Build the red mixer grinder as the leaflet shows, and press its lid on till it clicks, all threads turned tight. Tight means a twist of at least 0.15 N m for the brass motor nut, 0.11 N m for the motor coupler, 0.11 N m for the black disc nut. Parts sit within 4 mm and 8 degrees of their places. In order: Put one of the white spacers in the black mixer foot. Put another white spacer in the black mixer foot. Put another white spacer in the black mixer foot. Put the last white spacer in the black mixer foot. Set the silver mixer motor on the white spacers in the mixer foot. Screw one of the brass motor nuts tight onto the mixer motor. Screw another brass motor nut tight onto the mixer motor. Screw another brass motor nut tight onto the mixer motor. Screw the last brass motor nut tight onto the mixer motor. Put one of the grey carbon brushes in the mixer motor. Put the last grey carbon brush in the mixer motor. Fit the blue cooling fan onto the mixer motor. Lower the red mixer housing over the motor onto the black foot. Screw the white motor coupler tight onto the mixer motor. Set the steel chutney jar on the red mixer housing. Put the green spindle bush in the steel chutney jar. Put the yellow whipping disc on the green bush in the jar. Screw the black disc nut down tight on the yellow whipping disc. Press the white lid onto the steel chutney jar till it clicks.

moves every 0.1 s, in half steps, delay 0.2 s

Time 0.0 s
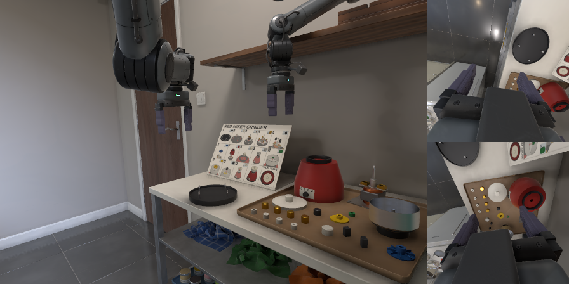C508 R560507471500600500574500567094e624401473 L469516457500600500574500567094e469476371

hold
B502502497
B506506488
B511511477
B517516466
B523521455
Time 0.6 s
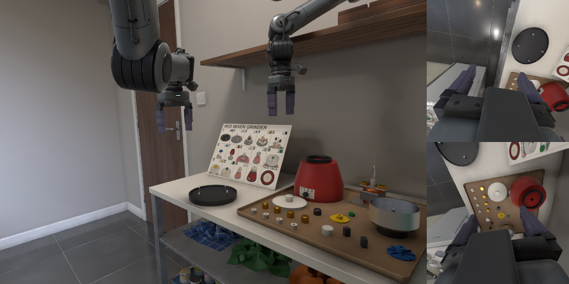C508 R561507470500600500577500564094e625401470 L469516459500600500577500564094e466476373

B528525446
B532529438
B535531432
B537533427
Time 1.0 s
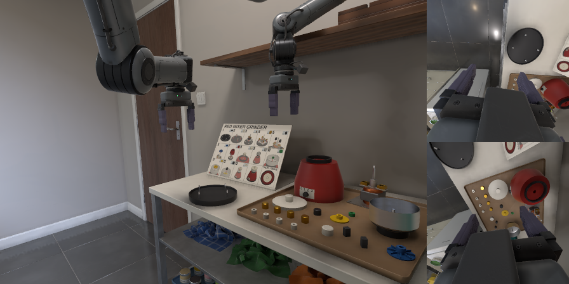C508 R562507467500600500585500553094e625401460 L470516468500600500585500553094e458476382

B539534424
B540535423
B540535424
B538533426
